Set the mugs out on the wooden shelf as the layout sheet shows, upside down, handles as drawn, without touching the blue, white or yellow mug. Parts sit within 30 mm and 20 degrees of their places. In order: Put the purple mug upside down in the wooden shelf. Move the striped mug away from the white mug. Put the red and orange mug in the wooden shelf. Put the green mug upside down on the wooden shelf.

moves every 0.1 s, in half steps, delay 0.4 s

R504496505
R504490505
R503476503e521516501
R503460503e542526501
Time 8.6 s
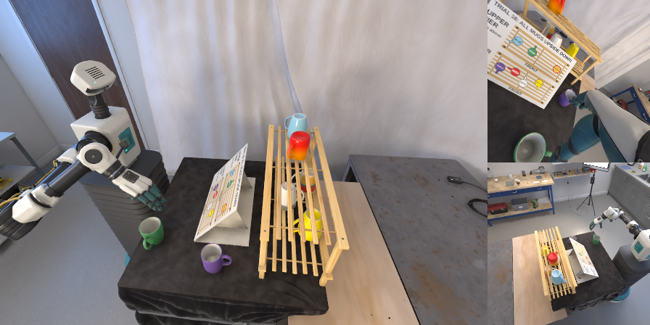C539 R412649384500600500598500478096t515488623i521606624m504606625r487607622l472604602e323638358

R505444505e558528507
R506442507e566522513
R505442505e554502514
R503448503e527480509
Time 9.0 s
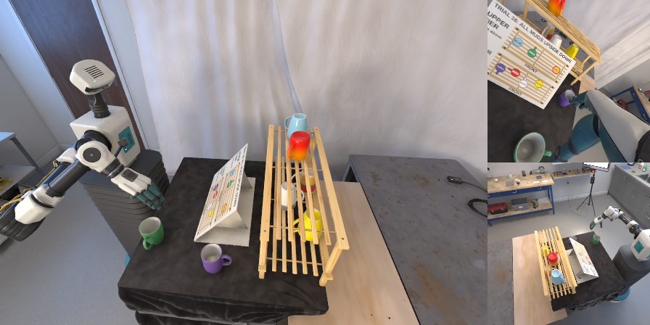C539 R412646383500600500598500478096t515488623i521606624m504606625r487607622l472604602e325639358

R503456503e505468505
R503460503e494460502
R503466503e472446497
R504480505e472460495
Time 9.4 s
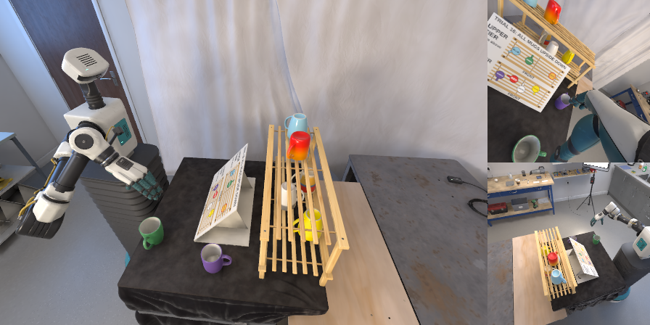C539 R412634384500600501598500478096t515488623i521606624m504606625r487607622l472604602e338643360

R502492506e484482496
Re493498498
hold
hold
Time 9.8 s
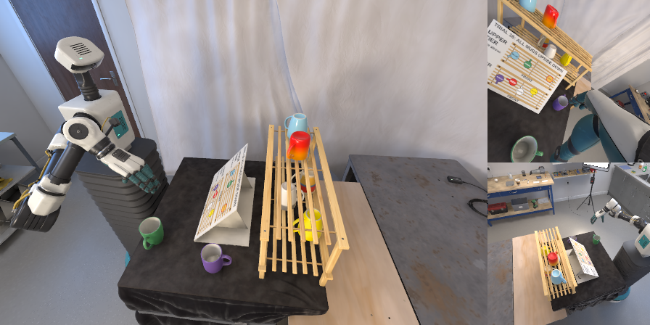C539 R412627383500600500598500478096t515488623i521606624m504606625r487607622l472604602e338636361

hold
Rt500498500i500503499m500501500
Rt500492496i500510495m500506497r500503499l500501499
Rt500484491i500515491m500511493r500509495l499506496
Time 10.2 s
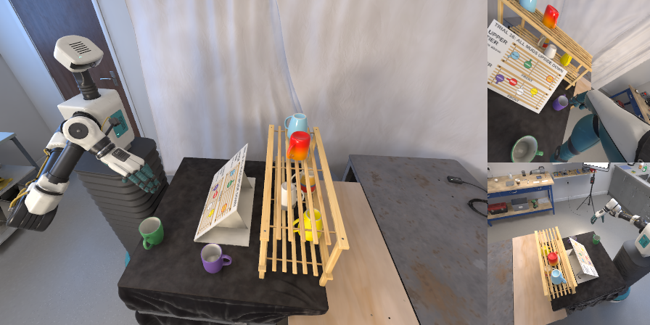C539 R412627384500600500598500478096t515488623i521606624m504606625r487607622l472604602e337634361

Rt503480486i500521485m500518487r500518488l498513490
Rt502484488i500517487m500517487r500519486l498516486
Rt500491492m500512490l498514486
Rt496497497i500503496r500507494l499509490
Ri500501498
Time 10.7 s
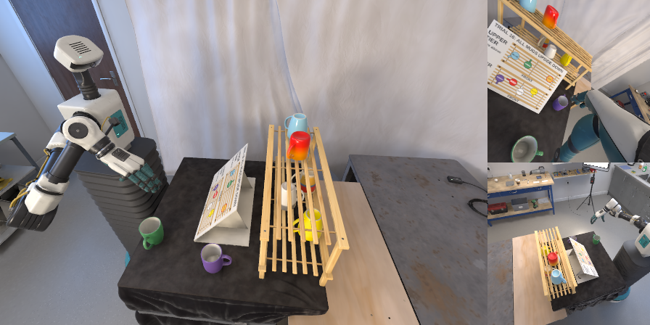C539 R412627384500600500598500478096t515476617i521616620m504615620r487613618l472607600e337634361

R505496503t500502501i500496502m500498502r500497502l501499501
R525508491510498497500t501509508i500487510m500488510r500487510l502488511
R555524475526494495500t501512509
R571536458535494490500t500511508i500488509m500488509r500488509l500488509
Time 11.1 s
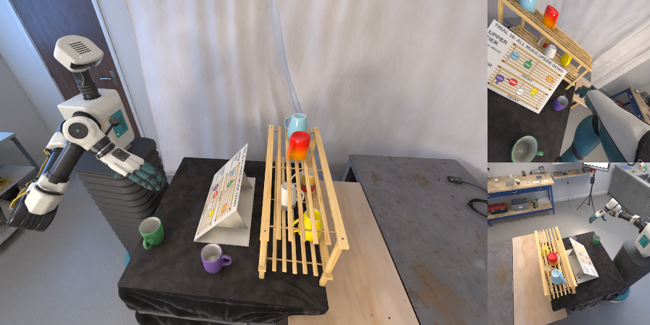C539 R412627384500600500598500478096t514464607i521629608m504630608r487630605l470622587e337634361

R573542449536496488500t500508505i500488508m500488508r500488508l500493505
R565546441534502487500i500488507m500488507r500488506
R560550438536506486500t500504502m500495503r500494503
R549550435536512486500t500505503m500495502r500496501
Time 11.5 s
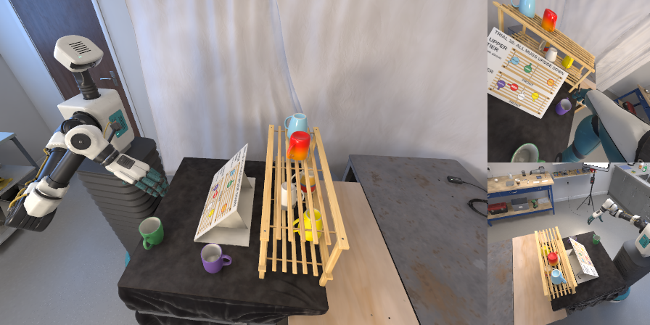C539 R419631380502599512598500481096t515473615i521618617m504619617r487619614l473608599e336635361

R542550433533514485500t500508504
R533550433531516485500t500506503
R526552435531518485500t500506502m500499500
R521554440531516485500t500505501i500499500m500499500
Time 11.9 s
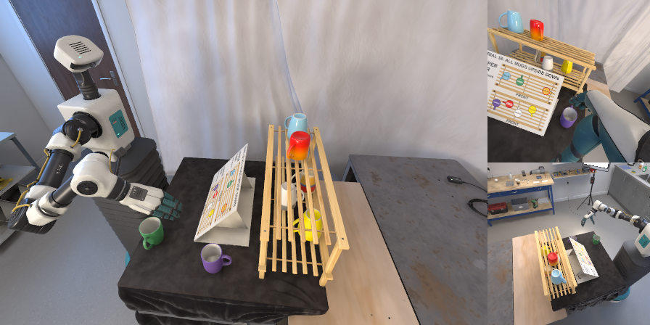C539 R433641368511592538598497479096t515481619i521605624m504608625r487607621l472603603e334639362

R518554445531516483500t500499500i500501500
R517558456531516483500t500499500i500501500
R517562462530514481500
R516564475529514478500
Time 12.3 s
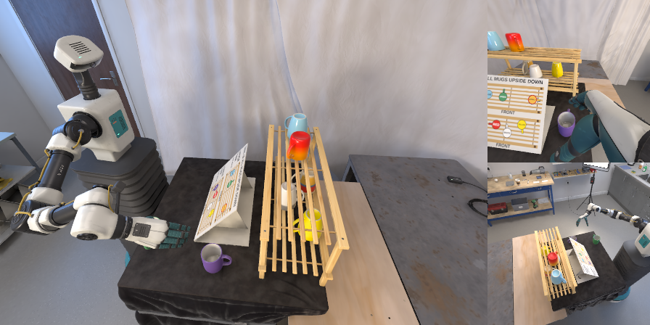C539 R440653355525579556594494467096t515489623i521604625m504605626r487605622l472603603e333642363

R517562485527514478500i500499500
R517562493528516480500
R518560499528518480500
R518558505526522482500i500503499
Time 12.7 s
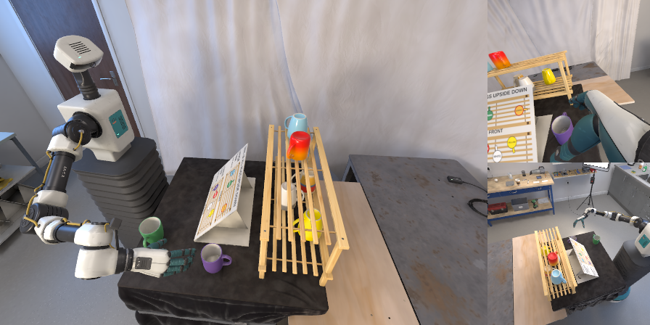C539 R444665345541560569589490456096t515489623i521605625m504604626r487605622l472603603e335648365

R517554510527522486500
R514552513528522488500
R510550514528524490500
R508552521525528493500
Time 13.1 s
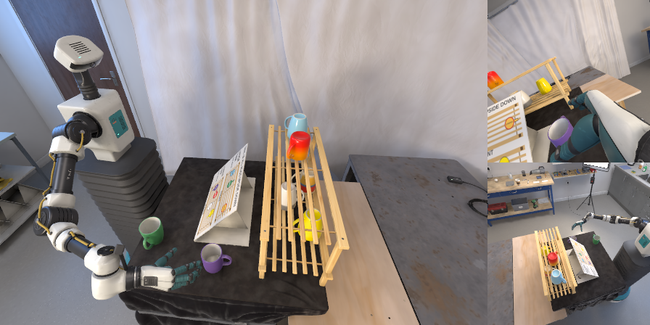C539 R449678344557538573581488443096t515489623i521600626m504604626r487605622l472603603e337656370

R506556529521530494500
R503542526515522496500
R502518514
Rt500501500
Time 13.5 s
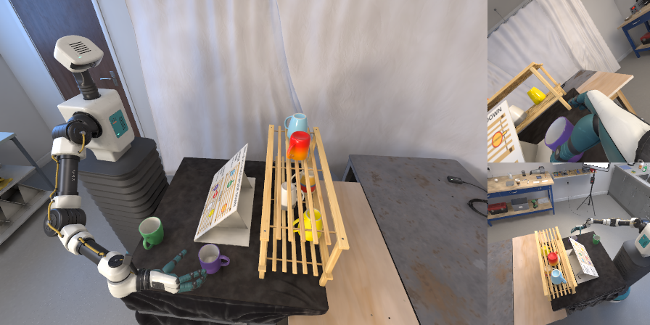C539 R452689346572518568569495428096t515489623i521602626m504604626r487605622l472603603e337664375

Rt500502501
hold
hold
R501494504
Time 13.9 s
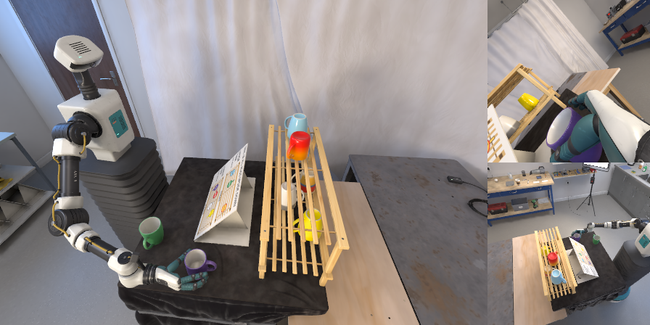C539 R453697349580510559560500420096t515488623i521602625m504604626r487605622l472603603e334670380

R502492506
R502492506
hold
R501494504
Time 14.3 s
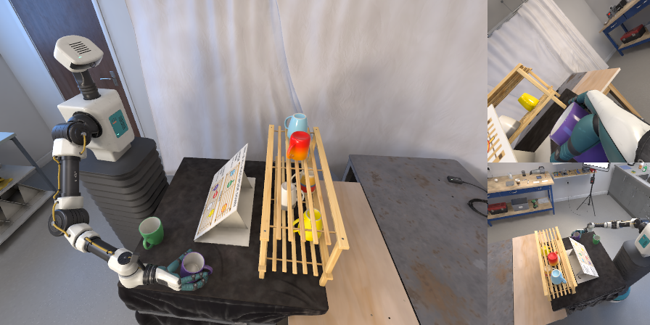C539 R453697349580510559560500420096t515489623i521602625m504604626r487605622l472603603e334670380

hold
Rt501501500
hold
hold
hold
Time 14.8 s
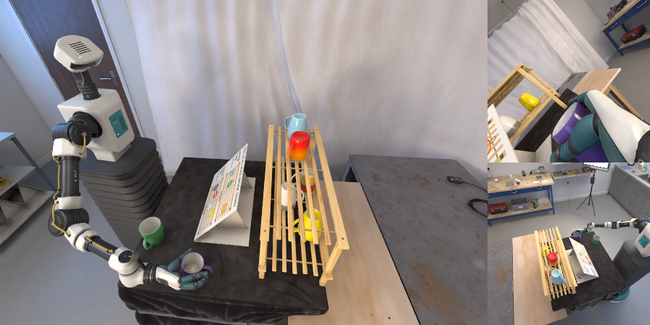C539 R454696349580510559560500420096t515490624i521602625m504604626r487605622l472603603e334670380

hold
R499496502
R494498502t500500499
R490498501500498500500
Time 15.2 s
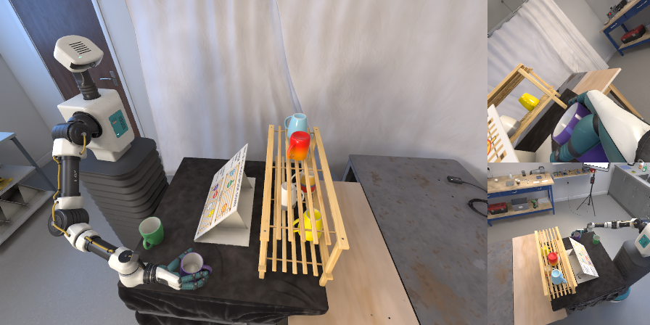C539 R454696349580510559560500420096t516490623i521602625m504604626r487605622l472603603e334670380

R486500502t499502500
R486500502500498500500t499500501i500501500r500496500l500498501
R486500502t500506502i500496501m500498500r500494500l500496502
R485500500500498500500t501515502i500491502m500495500
R487500499t501517502i500490502m500495500
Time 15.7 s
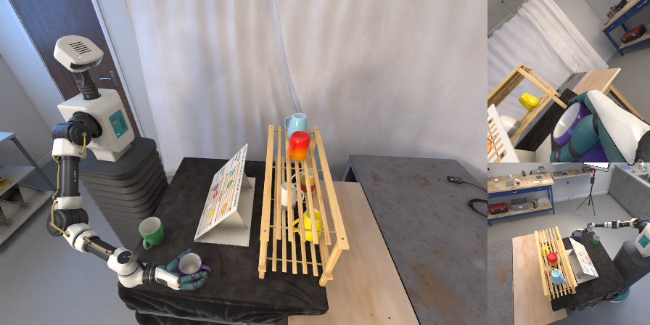C539 R453696349579510560560500420096t516490623i521602625m504604626r487605622l472603603e333670379

R487500499500498500500t500506501i500497501m500498500
R488502501t499505502i500493500m500493500r500491500l500493503
R490506501t500501501i500494499m500494500
R492508500t500501501i500497499m500496500
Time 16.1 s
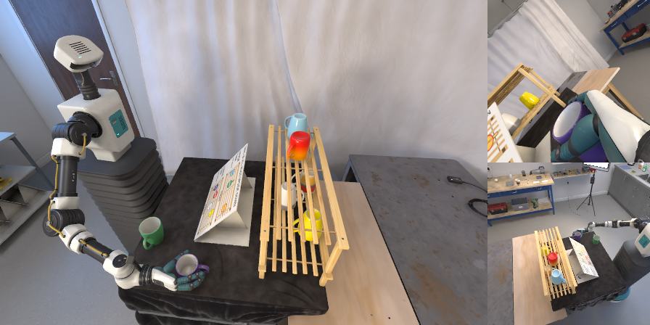C539 R449697349579510561561500421089t515496625i521598626m504602626r488600621l472599605e331669378

R492508500t499499500i500502499m500501500
R492506502i500501500m500500499r500499500l500498501
R492506502
Rt500493499i500509500m500508500r500509500l500508497
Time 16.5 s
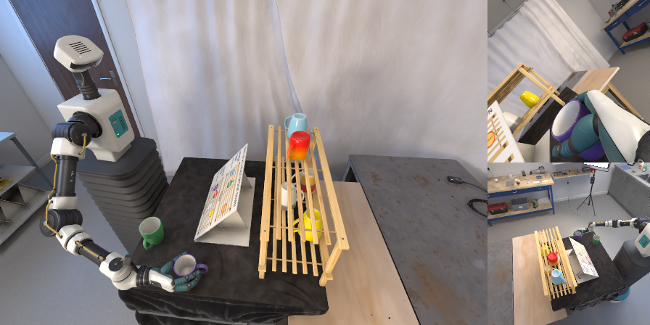C539 R447698349578510561562500421079t515499626i521592627m504594626r488592621l472594607e330668378

Rt500491498i500511499m500511501r500517500l500510495
Rm500508500r500514499l500510495
Ri500502499r500505500
Rt500505501i500496501m500496500r500495500l500501500
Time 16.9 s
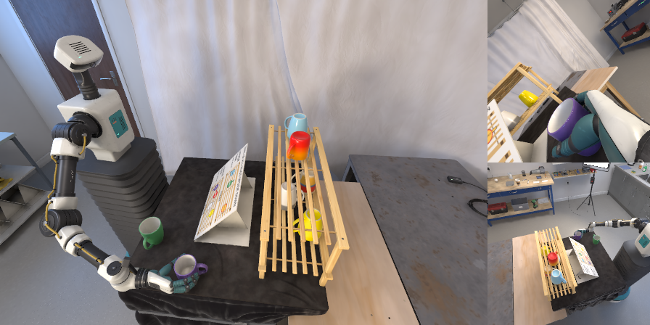C539 R445700348578510561562500421080t515498626i521593626m504594625r488591621l472592608e329668378

Rt500507501i500501500m500495500
Rm500495500r500495500l500498501
Rt500504500m500495500r500495500l500496502
Rt500503500m500495500r500495500l500496502
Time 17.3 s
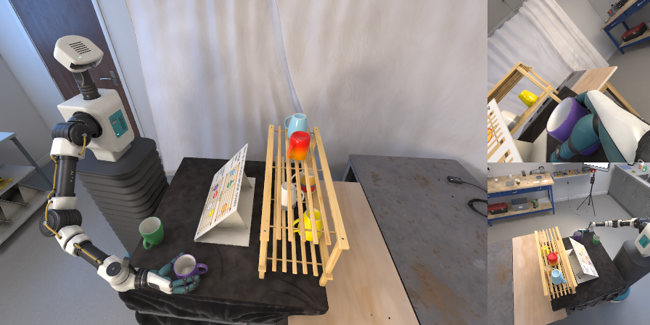C539 R445701348578510561562500421096t515490624i521603625m504604625r488607621l472603603e329668378

Rt500503500m500495500r500495500l499495502
Rt500503500m500495500r500495500l499495502
Rt500503500m500495500r500495500l500495502
Rt500503500m500495500r500495500l500495501
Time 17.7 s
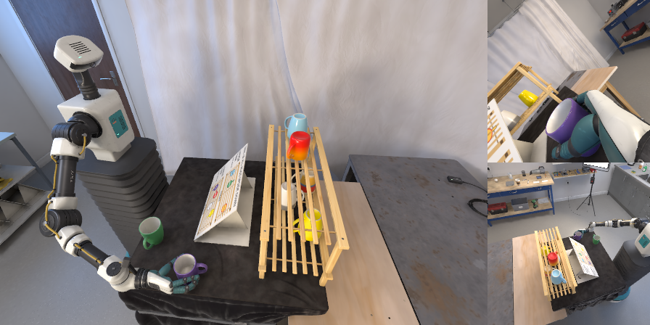C539 R445700348578510561562500421088t515497625i521602625m504598625r488599622l473599605e329668378

Rt500503500m500495500r500495500l499500500
Rt500503500m500495500r500495500
Rt500499500m499500500r499500500l500503499
Rt501512500i500494501m500497499r500502500
